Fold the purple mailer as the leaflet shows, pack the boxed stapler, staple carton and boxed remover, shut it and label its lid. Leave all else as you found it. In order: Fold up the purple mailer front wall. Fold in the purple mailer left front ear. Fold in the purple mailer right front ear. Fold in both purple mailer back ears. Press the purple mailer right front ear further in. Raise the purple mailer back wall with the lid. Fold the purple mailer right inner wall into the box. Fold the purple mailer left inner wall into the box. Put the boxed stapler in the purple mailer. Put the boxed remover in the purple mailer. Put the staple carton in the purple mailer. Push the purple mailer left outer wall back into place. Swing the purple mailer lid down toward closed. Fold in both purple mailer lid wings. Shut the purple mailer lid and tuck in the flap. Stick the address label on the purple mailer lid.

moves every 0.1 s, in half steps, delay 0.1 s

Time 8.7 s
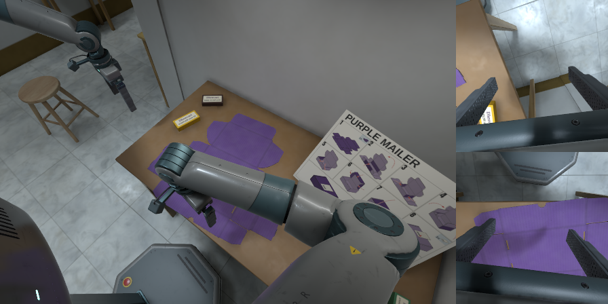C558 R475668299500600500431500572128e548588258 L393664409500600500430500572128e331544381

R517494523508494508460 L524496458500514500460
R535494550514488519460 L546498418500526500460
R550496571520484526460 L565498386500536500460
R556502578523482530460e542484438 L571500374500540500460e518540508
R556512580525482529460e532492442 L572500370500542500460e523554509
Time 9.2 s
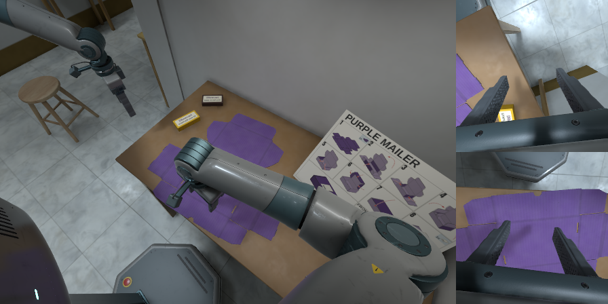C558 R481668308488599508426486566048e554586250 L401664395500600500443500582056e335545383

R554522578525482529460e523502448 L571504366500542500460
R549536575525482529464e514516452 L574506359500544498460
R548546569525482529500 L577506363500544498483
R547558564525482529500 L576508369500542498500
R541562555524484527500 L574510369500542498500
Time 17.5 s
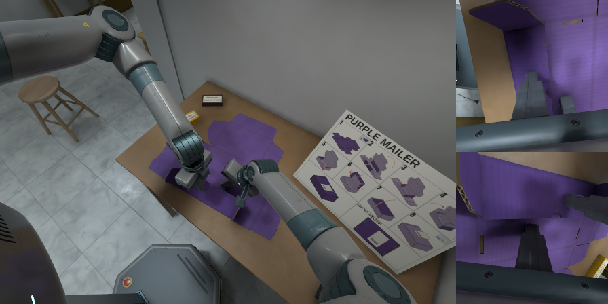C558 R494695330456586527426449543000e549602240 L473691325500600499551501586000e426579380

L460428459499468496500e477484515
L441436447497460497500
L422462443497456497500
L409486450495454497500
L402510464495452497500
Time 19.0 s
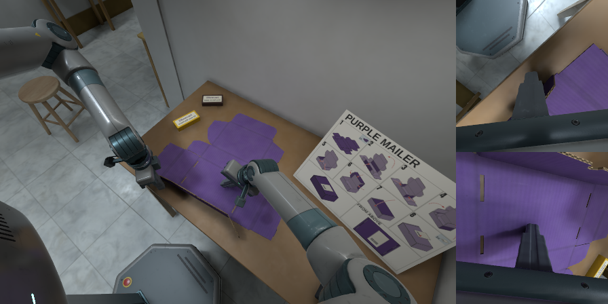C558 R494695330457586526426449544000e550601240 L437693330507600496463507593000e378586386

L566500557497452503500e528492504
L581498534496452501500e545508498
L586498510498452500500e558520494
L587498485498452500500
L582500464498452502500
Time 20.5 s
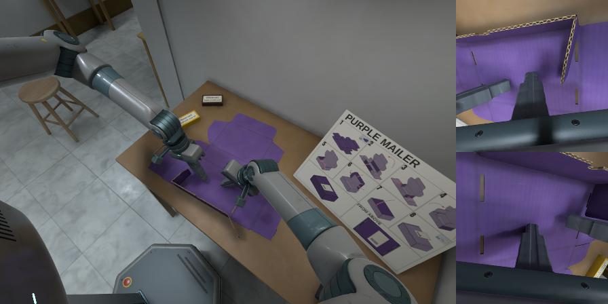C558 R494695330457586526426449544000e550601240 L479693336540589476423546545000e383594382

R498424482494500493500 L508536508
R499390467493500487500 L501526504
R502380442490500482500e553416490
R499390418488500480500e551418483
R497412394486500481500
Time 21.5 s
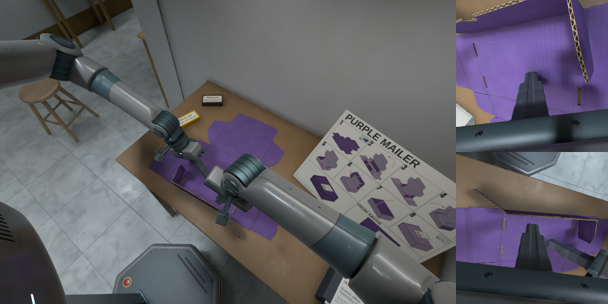C558 R492669299477596514417473549000e563584229 L480695337544586474426551543000e382595382

R516594404486500481500e487542476
R527610435488500480500e481546490
R549606469490500484500
R570584501493500487500
R585552535
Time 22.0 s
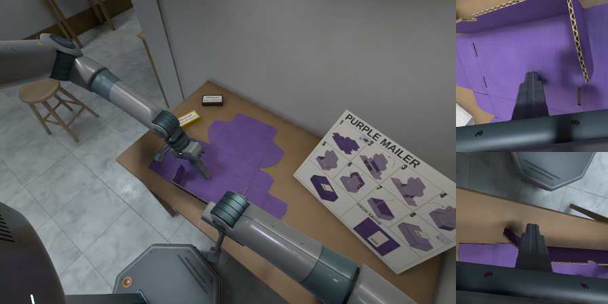C558 R497688283491599506415489551000e561591225 L480695337544586474426551543000e382595382

R587526563497500497500
R569514591e493482553
R543520605e480492576
R501524608e464508590
R460520599
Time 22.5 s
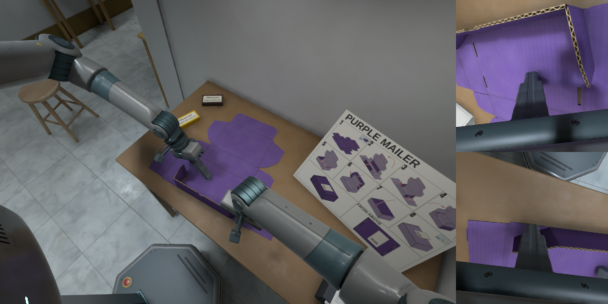C558 R508690300492600505414491550000e559588235 L480695337544586474426551543000e382595382

R421520570
R502502502500500500510 L502502502500500500500
R502500498498500500505
hold
hold
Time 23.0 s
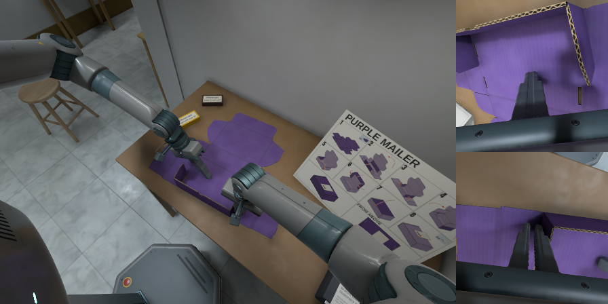C558 R508692303492600504414491550000e558589238 L480695338544586474426551543000e381595382

hold
hold
R500498498
L498506498
R524488505500500498500 L496484509503500505500
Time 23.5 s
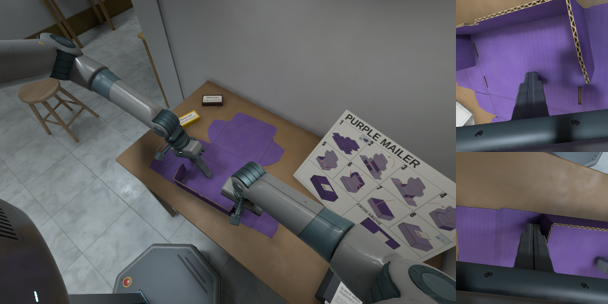C558 R508691303492600504414491550000e558588238 L480694338544586474426551543000e381595382

R559472516499500496500 L494452528506500511500
R589462534499500494500 L486432556512500520500
R604462553496500493500e511454522 L471434584516502527500e516424535
R605468569496500493500e499460541 L453452604519502533500e515424533
R602474582496500493500e489468554 L439468614520500535500e512432528
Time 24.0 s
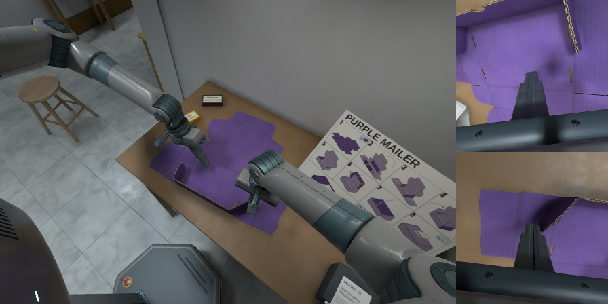C558 R526684312496600502414496550000e561581240 L475684353530594483419535548000e382584387

R599482587496502493500e479480562 L429480616520500537500
R598492591498502492500e470492568 L422488613520500537500
R577498573499500494500 L415500609523500538500
R549500545 L409510600523500538500
L424512576519500531500
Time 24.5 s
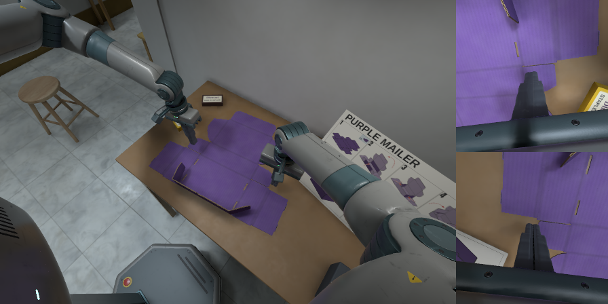C558 R542683327500600500414500551000e556579251 L459684375505600497414506550000e382575390

L450508544
hold
hold
hold
hold
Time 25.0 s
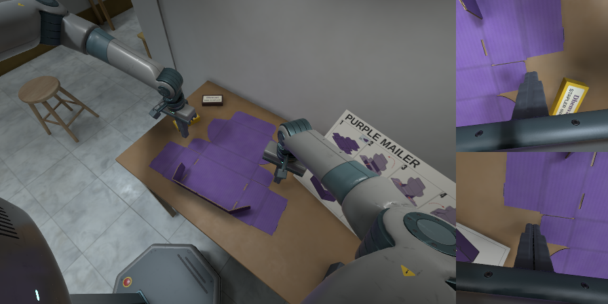C558 R542683328500600500414500551000e556579252 L455684379500600501414500551000e382574390

hold
hold
R499498496 L501498496
R501498496 L503498493
hold
R501500496
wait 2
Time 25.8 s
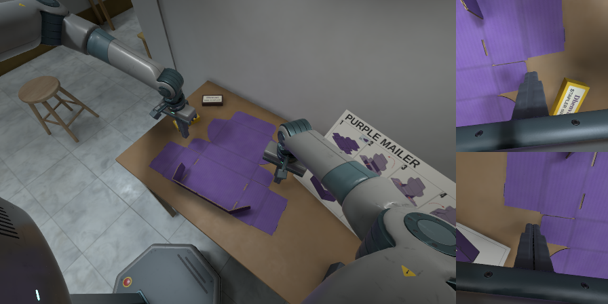C558 R542683327500600500414500551000e556579251 L455684379500600501414499551000e382574390

hold
R498536509 L497532505
R498570517 L496562511
R497582515 L496576511e524538487
R498568509 L499564506e524532489
R493540506 L505538497500500500500
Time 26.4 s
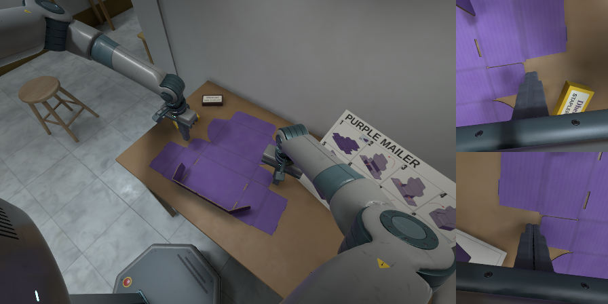C558 R542695330500600500414500551000e550586255 L455695381500600500414500551000e385579389

R487518505 L512518489
R486504503 L512504489
R486502503 L514500489
R488486503 L512486491
R488468503 L512468491
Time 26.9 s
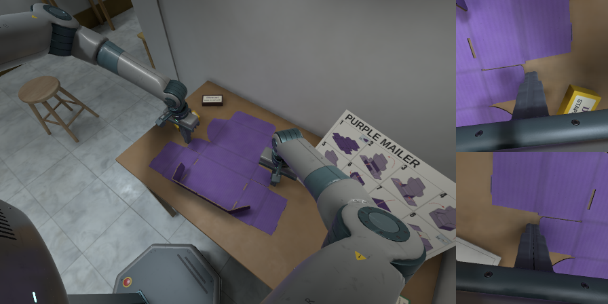C558 R541696331501600500414501551000e549587257 L455696380499600501414499550000e387580388

R483450506 L518450488
R475440509e512464508 L523438483
R466440514 L528438478
R467446515 L530444477
R496468499 L501466496
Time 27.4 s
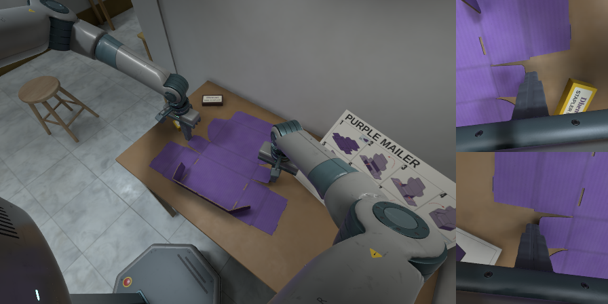C558 R538686332502600500414502551000e552581257 L459686379498600501414498550000e387576390

R528496480 L470496515e466490503
R541544473 L458542523e473510498
R528574480 L470574515e495532489
R501572494 L495570497e522538487
R481542508 L519542486
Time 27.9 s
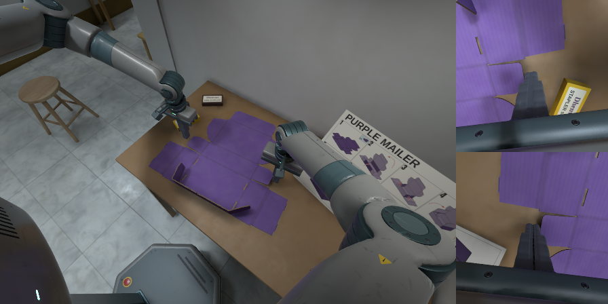C558 R543692330500600500414500551000e551585255 L454692381499600500414499551000e384578389

R472496514 L529496481
R472460512 L529460481
R467438515 L532438477
R456434522 L543432470
R443442529e491470535 L555440463
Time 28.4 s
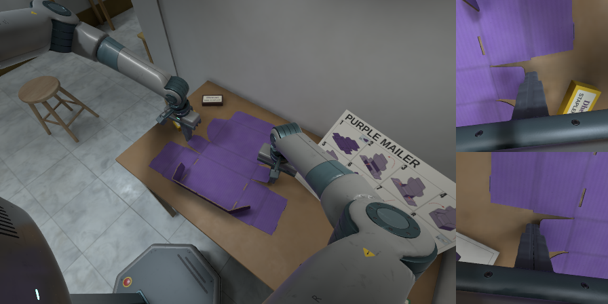C558 R538689333501600500414501551000e550583257 L459689379499600501414499550000e388577390

R436456534 L563454460497500497500
R436476534507500513500 L565474459491500486500
R441490531514500526500 L558490465486500474500e498506498
R443502529519500533500 L555504463483500467500e483516496
R441512529522500534500 L557512461480500465500
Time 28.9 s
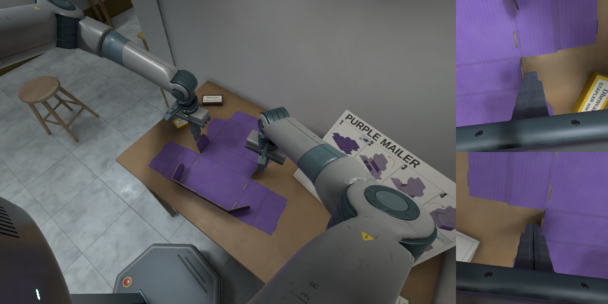C558 R525683340490599505414489550000e549582260 L472683371510599494414511550000e391577389

R437526532519500531500 L563526460481500469500
R436540534516500525500 L563540462484500475500
R445550530512500518500 L554548468490500482500
R458552521 L542550475
R476538511 L523536483
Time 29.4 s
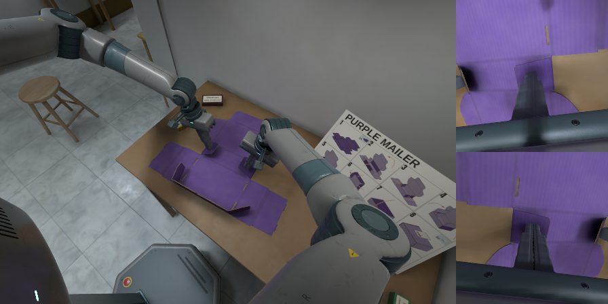C558 R515690346475596515417471548000e544593259 L482690365525596485417529548000e392585386

R490512502 L508514490
R516466488497500495500 L486472503503500503500
R535426474494500489500e541442493 L468434513506500507500
R535394454493500487500 L466406503503500503500e467442526
R517386435493500487500 L475400477499500496500
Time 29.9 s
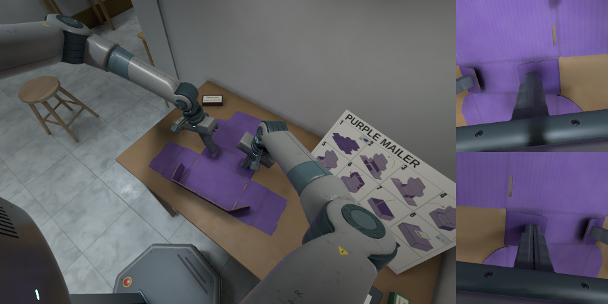C558 R516687345477596514417473548000e548587258 L482688365524596486417528548000e390581388

R503394411494500489500 L487422439494500489500
R497412390494500491500 L497454409490500484500
R497434374494500493500 L501500393488500480500
R497456362494500493500 L506538394487502478500
R496478358494500493500e544476413 L509572410487502478500
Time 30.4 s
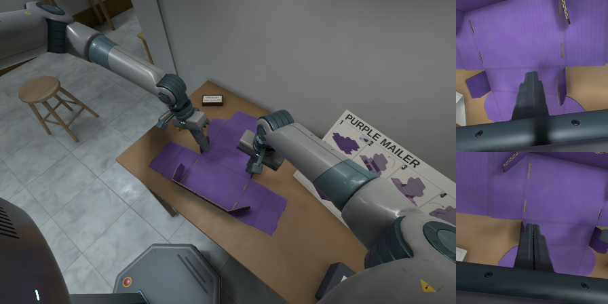C558 R517668326484598511415481549000e561575243 L480677351533593481420538547000e383582388

R495500356492500493500e537486414 L509588430487500478500
R492524360492500493500 L507570456490500484500
R488548368492500493500 L501540477
R479576392494500491500
R470594420494500493500
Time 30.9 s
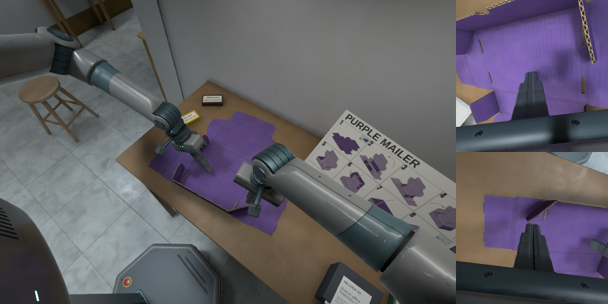C558 R515673297490599506414488550000e567577227 L481691340543587475425550544000e381592383

R475576452
R485542477497500497500
hold
hold
R497500497
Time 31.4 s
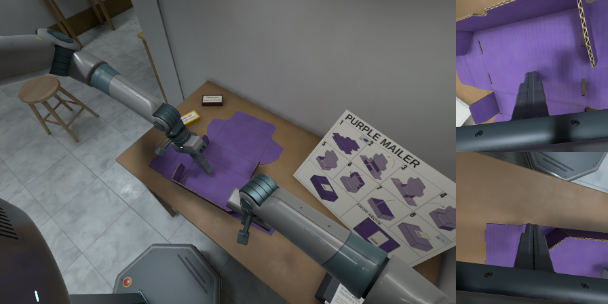C558 R512683291493600505414492550000e564583226 L481691340543587475425550544000e381592383

hold
R498510500 L500506498
R497528507e491512514 L498520498
R496546511e486522519 L498532498
R495554515 L498540498
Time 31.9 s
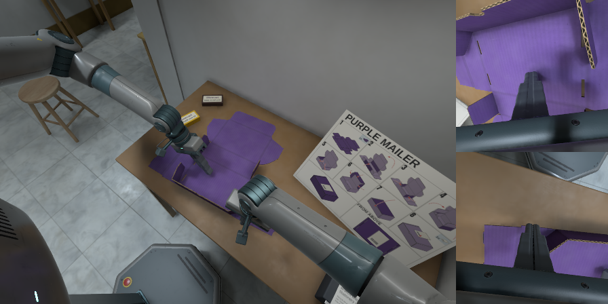C558 R512688292493600504414492550000e563585227 L481694341543587475425550544000e382594382

R498546527 L498536498
R506528546500498500500
R505510562
R500496574 L497524497
R484490575
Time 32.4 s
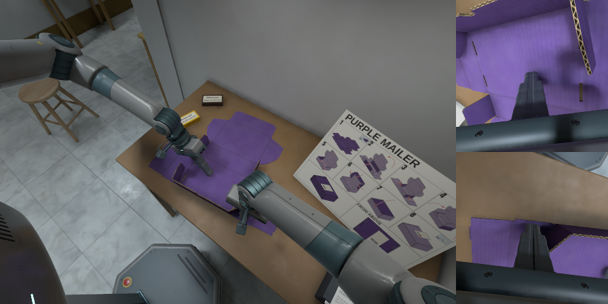C558 R512692301493600504414492550000e559589235 L481695341544586475426551544000e382595382

R466488569e473502563
R449490558e470504562
R438492544e467508556
R428494528e469512546
R424496510e471516535
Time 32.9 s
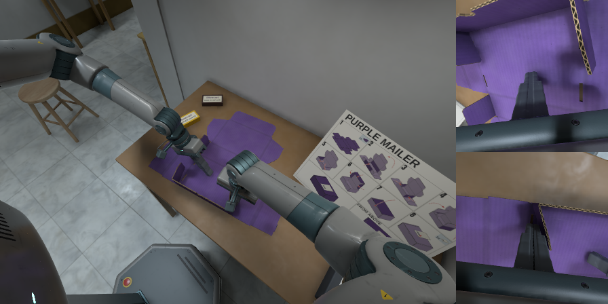C558 R502691312493600504414492550000e553590247 L481695341544586474426551544000e382595382

R434496498e478516523
R458498495e488510513
R487488515 L499510496
R511472549 L499484496e506488507
R521442559500500500500 L497456503500500510500
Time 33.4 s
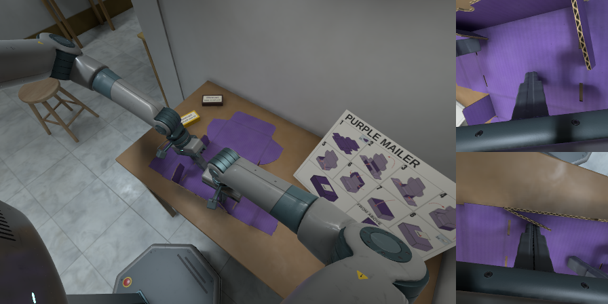C558 R494689315493600504414492550000e550591252 L481695341544586475426550544000e382594382

R520410537499500496500 L493428514496502521500
R514392491497500495500 L489408527492504530500
R513392446496500493500e540432485 L486406540492508539500
R516418413496500491500 L487412552491510543500
R517454388494500491500 L488422566489510545500
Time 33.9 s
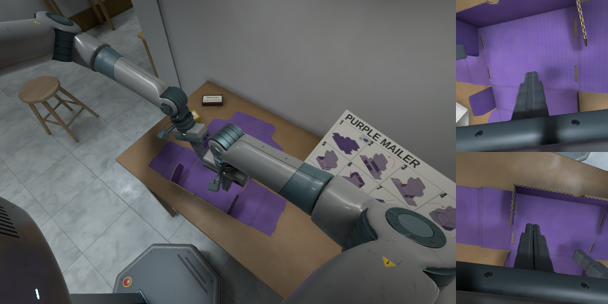C558 R498670312498600502413497550000e555579252 L479678349522593470417534545000e388581388

R514482395494500493500 L491434580487508546500
R507496429 L491448590487508546500
L494464595489508545500
L497482601489510545500
L503502598490508541500
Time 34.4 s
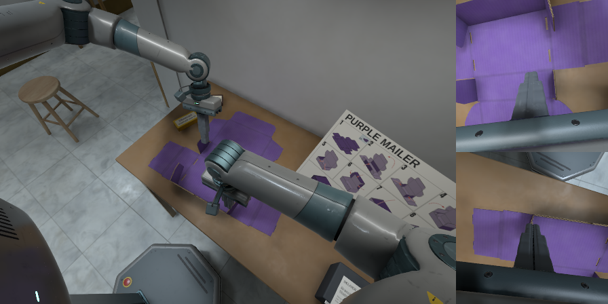C558 R500669301500600500413500550000e560578245 L477670366493592462413513547000e404573389

L508522594493506532500
L509534580495504526500
L503528553
hold
hold
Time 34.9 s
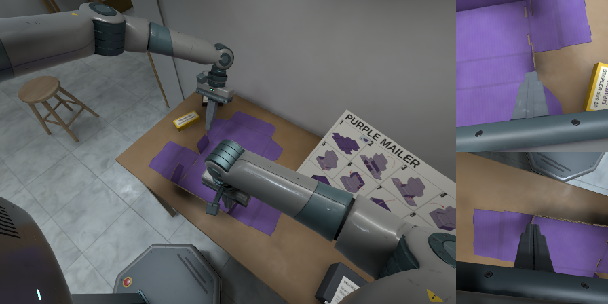C558 R500669301500600500413500550000e560578245 L479675381477588458413500550000e422578382

hold
R500498498
hold
hold
hold
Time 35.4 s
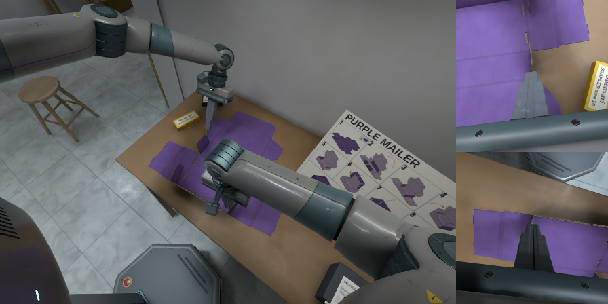C558 R500669301500600500413500550000e560578245 L479675381476588459413500550000e422578382

hold
R500498498
L500498498
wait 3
R498520500500502500500 L494518489500502500532e512508491
R496536501 L489536480
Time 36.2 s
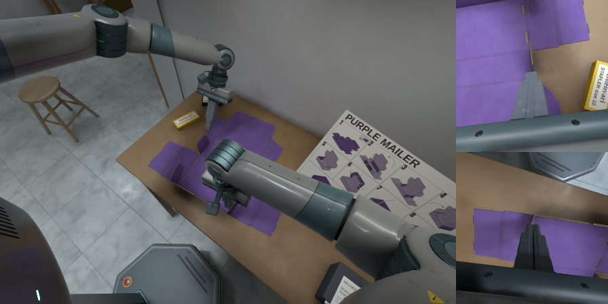C558 R500670301500600500414500550000e560578245 L479677381476588459413500550024e423578382

R494536499 L486552472
R496522499 L485558470
R498508498 L485560470
L486556472
L489540480
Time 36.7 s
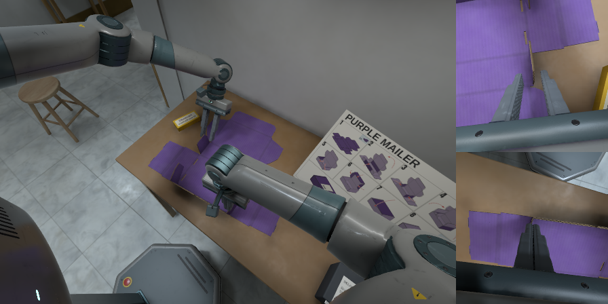C558 R499674301500600500414500551000e558581245 L476688376476588459414500551032e423585379

hold
hold
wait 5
R498498498 L498496498
hold
hold
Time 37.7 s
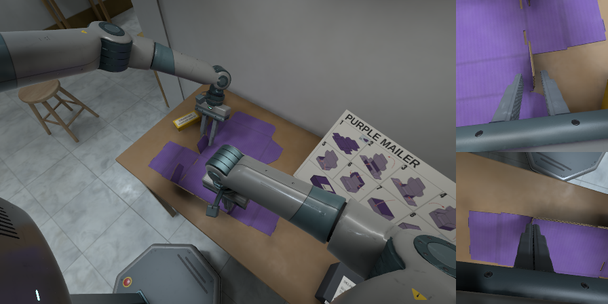C558 R499674301500600500414500551000e558581245 L475691375476588459414500551032e422586378

R498498498
hold
L500498498500502500500
hold
L499498496500500500468
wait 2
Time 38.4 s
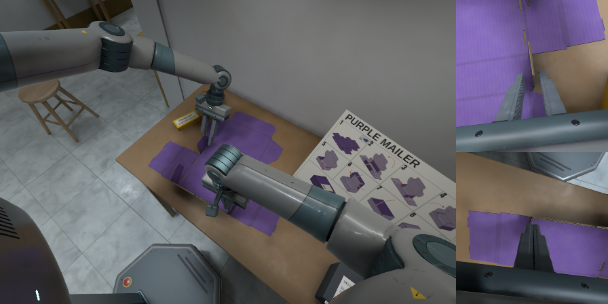C558 R499674301500600500414500551000e558581245 L475691375476588459414500551002e422586378

hold
R503502503 L497494497507502496500
R509508512 L495488495520502488500
R513512522 L494484491533500481500e436452543
R516514527 L492480490540500475500
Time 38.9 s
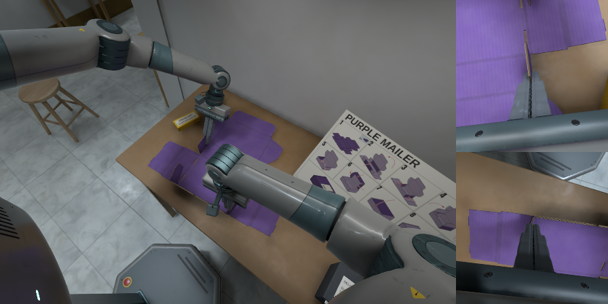C558 R500675302500600500414500551000e558582246 L475690374479591465414499551002e416582382

R517516531 L491480488544500474500
R519518533e492498518 L491482486544502474500
R516516527e491500516 L490482484543502472500
R512514516 L490484482543502472500
R506512507 L488486480543502472500
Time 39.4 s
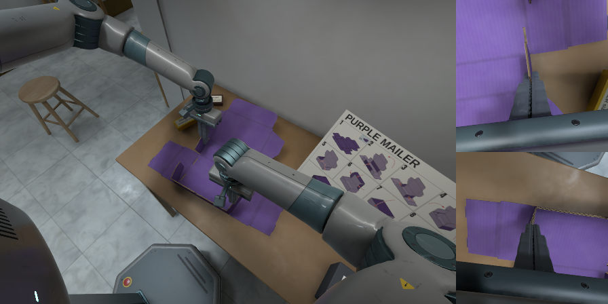C558 R504678309500600500414500551000e556582249 L474686372496600494414499551002e404573389

L487486478545500474500
L487488478545500474500
L489490478545500474500
R498498492 L489492480545502474500
R500480492 L489494480545502472500
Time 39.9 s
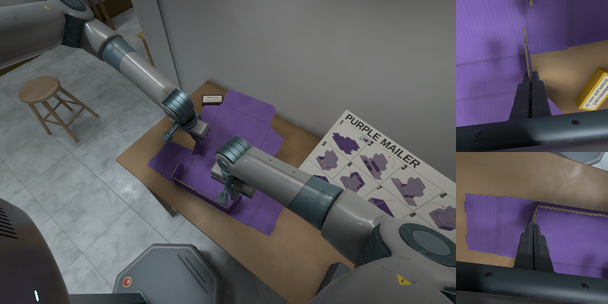C558 R504678310500600500414500551000e556582249 L471683368514596525414500551002e398577389

R519464486 L489496480545502472500e499560478
R558456475 L489498478545500474500
R596462461 L489500476545500474500
R620476451e551456415 L489502476545500474500
R632490449e546462410 L489504476545500474500
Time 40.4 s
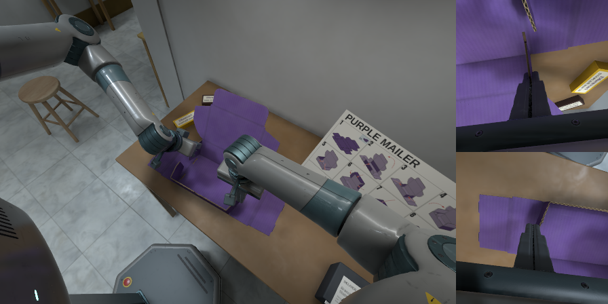C558 R514672305500600500414500551000e563576239 L469682364531579553414500551002e398591383

R634502448e537472414 L489510476544500474500
R633512451e529480418 L489514478544500474500
R631524453e523488425 L489518478544500474500e492598434
R624542457e513502438 L488520480536500478500e478590437
R610566462e503520456 Le474562456
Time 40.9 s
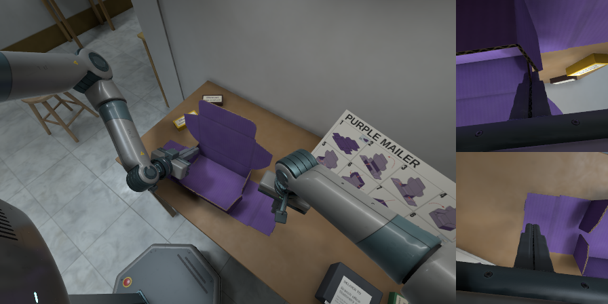C558 R541674296499600500414500551000e569571222 L467683360544550574414500551002e398609371

R583570470 L492514493507500496500
R550552483
R523526491
hold
hold
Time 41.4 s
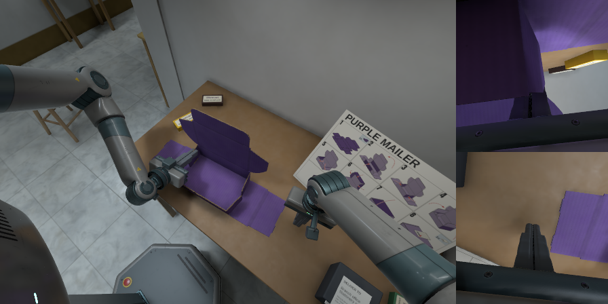C558 R554685291499600500414500551000e569575219 L467683359546543578414500551002e397612369

hold
hold
hold
R498498502
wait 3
R492530500500502498540
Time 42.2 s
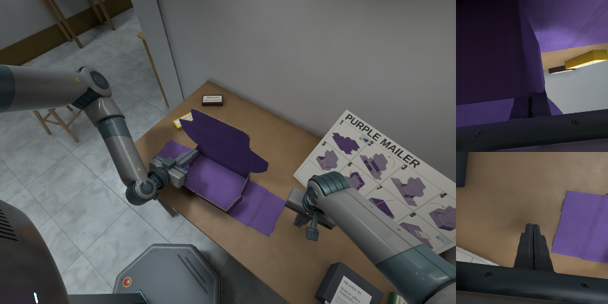C558 R554685291500600500414500551000e569575219 L467683359546543578414500551002e397612369

R485558497500504498540
R485572497500504500540
R487562499500502500539
R487538505
R482518510
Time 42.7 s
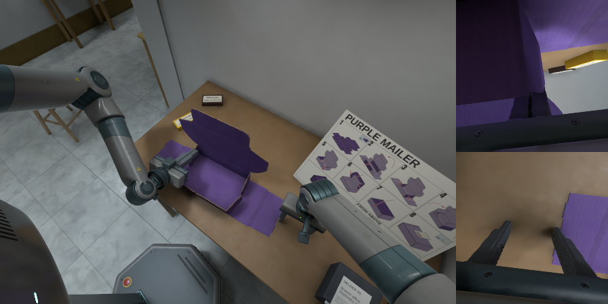C558 R552696291500600500415500552075e566582221 L467683359546543578414500551002e397612369

R482504510
R482500510
R483484508e502490510
R482466510e507478505
R475444516e510470506
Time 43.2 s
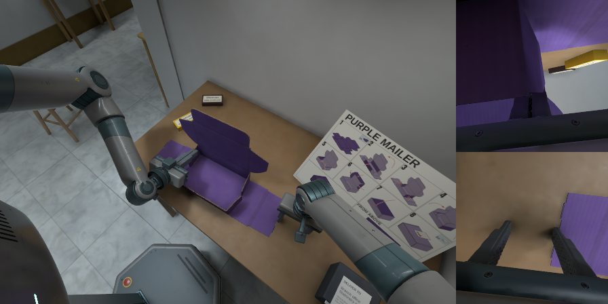C558 R551695291501600499415502553073e566582222 L467683359546543578414500551002e396612369

R464432522e510468508
R451430529e506470519
R449438529
R489462506503500503500
R534496478
